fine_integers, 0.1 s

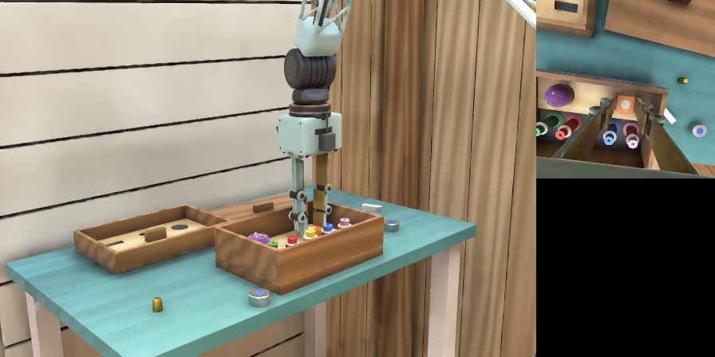R 361 -701 58, 0 0 -100, -75 -66 0, 46. Base. Camera 442 604 484, 1 -97 -24, -100 0 -2
36058,-70080,5798,28645,-12857,41,4588,0,0,0

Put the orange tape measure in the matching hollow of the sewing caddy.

36060,-70082,5809,28646,-12858,41,5841,10,5,3
